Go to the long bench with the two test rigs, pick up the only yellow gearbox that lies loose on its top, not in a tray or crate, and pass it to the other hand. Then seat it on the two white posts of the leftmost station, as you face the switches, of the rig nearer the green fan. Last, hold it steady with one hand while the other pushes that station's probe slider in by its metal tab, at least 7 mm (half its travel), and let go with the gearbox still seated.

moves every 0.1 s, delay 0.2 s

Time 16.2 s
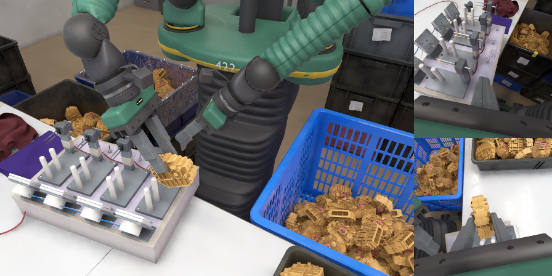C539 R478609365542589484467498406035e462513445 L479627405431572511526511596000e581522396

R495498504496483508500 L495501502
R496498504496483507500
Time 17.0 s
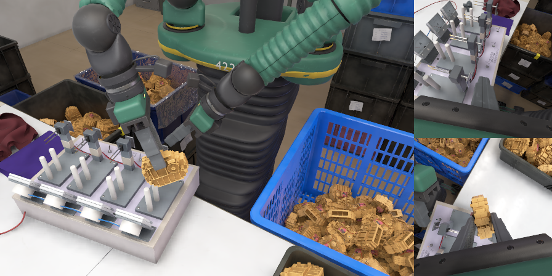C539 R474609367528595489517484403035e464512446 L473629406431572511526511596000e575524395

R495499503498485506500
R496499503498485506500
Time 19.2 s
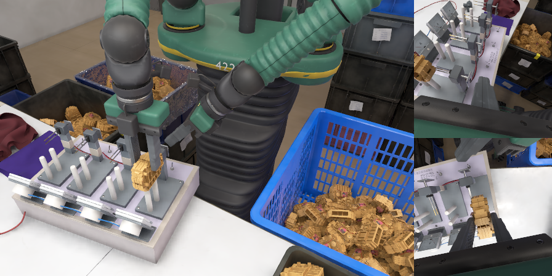C539 R466616371500600500593500464035e467514443 L473629406431572511526511596000e575524395

R500500501
R500504500500500499500
R500507500
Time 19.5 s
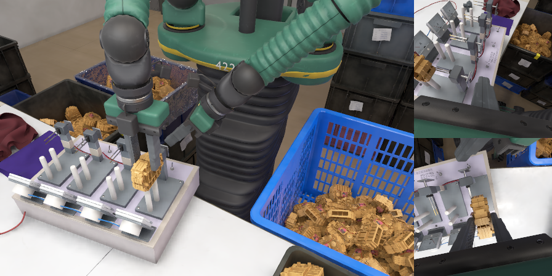C539 R466616371500600500593500464035e467514443 L473629406431572511526511596000e575524395

R500508500
R500508501
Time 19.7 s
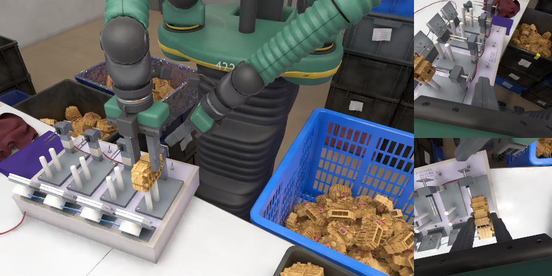C539 R466617371500600500593500464035e467515442 L473629406431572511526511596000e575524395

R500509501
R500509501
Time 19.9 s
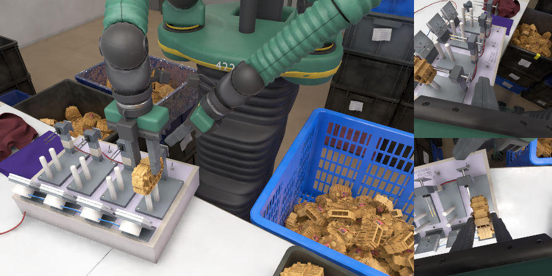C539 R466619371501600500593500464035e467516441 L473629406431572511526511596000e575524395

R500508501
R500505501
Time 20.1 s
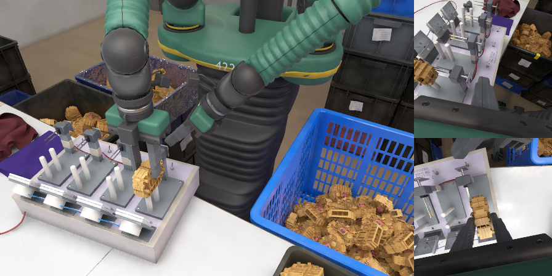C539 R466621371501600500593500464035e466517441 L473629406431572511526511596000e575524395

hold
hold
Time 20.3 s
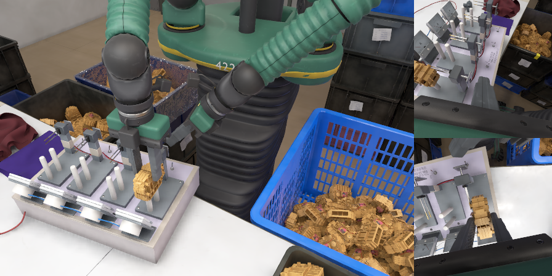C539 R466623371501600500593500464035e466518440 L473629406431572511526511596000e575524395

hold
hold
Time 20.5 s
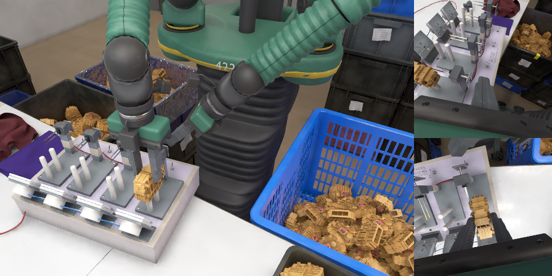C539 R466624371500600500593500464035e466518440 L473629406431572511526511596000e575524395

R500500502
hold
R499500501
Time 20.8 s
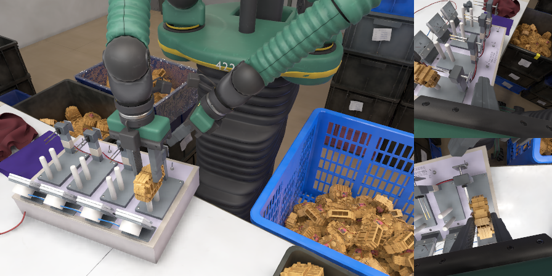C539 R466624371500600500593500464035e466518440 L473629406431572511526511596000e575524395

hold
hold
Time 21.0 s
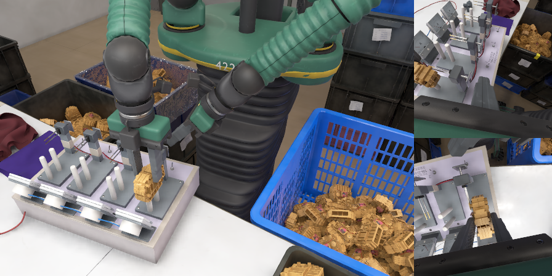C539 R466624371500600500593500464035e466518440 L473629406431572511526511596000e575524395

hold
L498499497
L496500493499499501500
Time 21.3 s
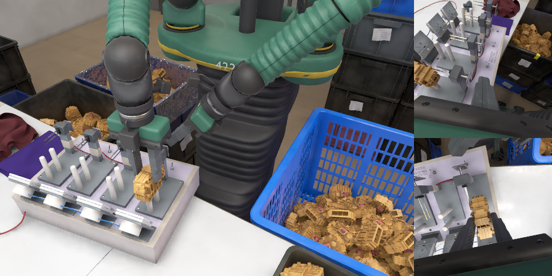C539 R466624371501600500593499464035e466518440 L473629406431572511526511596000e575524395

L495500492
L496499491
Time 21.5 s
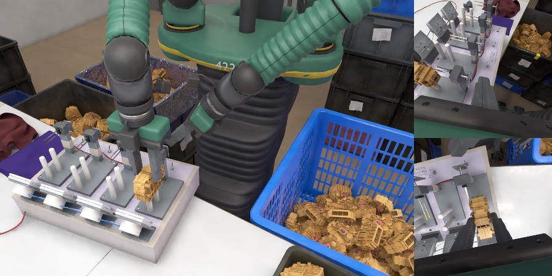C539 R466624371501600500593499464035e466518440 L473629405431572510526511596000e575525395

L496499492
L497499494
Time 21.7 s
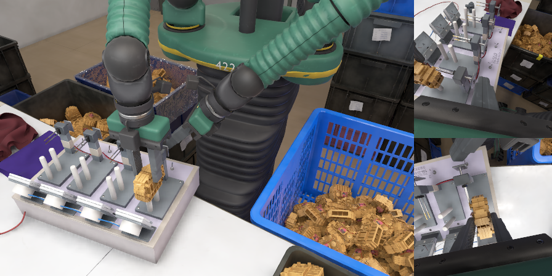C539 R466624371501600500593499464035e466518440 L472630403431571509525512596000e574526394

L497498494
L497498494
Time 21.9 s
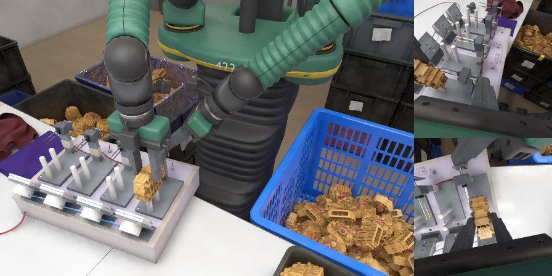C539 R466624371501600500593499464035e466518440 L471630402431571510526512596000e574526394

hold
hold
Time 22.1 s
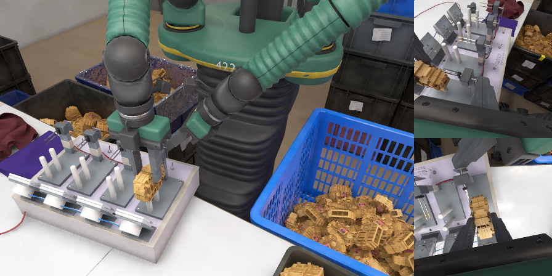C539 R466624371501600500593499464035e466518440 L471630400431572510526512596000e574526394

hold
R500500501500499500528 L501499504
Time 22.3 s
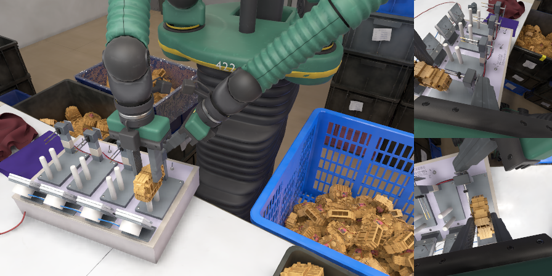C539 R466624371501600500593499464035e466518440 L470630399431572510526512596000e574526394

L503498508
R500500501500500500500 L505495513
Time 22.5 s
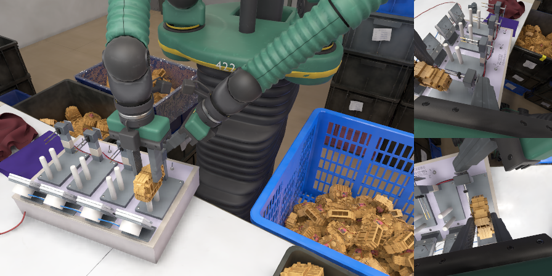C539 R466624371501600500593499464035e466518440 L470630399431572510526512596000e574526394

R500498502 L506490515
R500491502 L506481510
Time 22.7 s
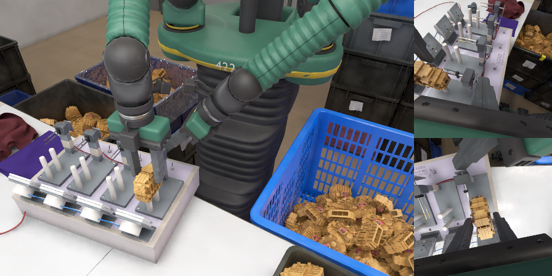C539 R466624371501600500593500465051e466518440 L471630401431571509525512596000e574526394

R500483502 L506472505
R500471501 L505467501
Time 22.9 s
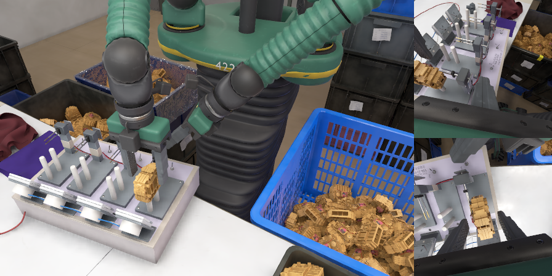C539 R466624371501600500593500464063e466518440 L472628403431571509525512596000e575524395

R500461501 L505467499500501500540
R499457501 L504470498
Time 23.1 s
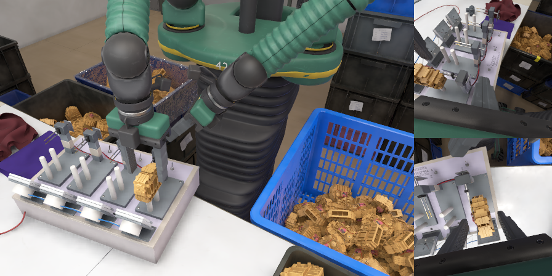C539 R466621371500600500593500464063e466517441 L473622404431572509525512596000e577519398

R499459502 L503475499
R500468501 L501482499
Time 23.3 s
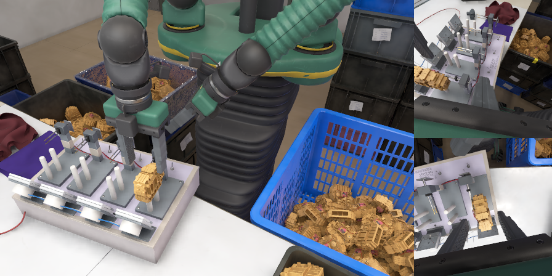C539 R466613371500600500593499464063e467514443 L475615404431572509525512596000e579514402

R500479501 L500488500
R500490501 L500493500
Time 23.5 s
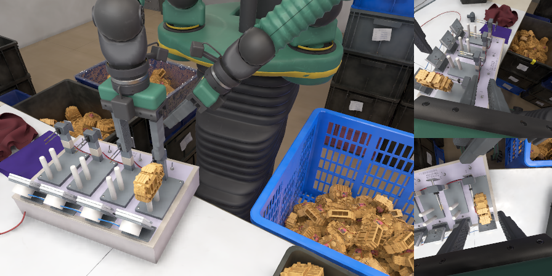C539 R465605371500600500593500464063e467511445 L475610403431572509526512596029e581510406

R500496501
R500498501
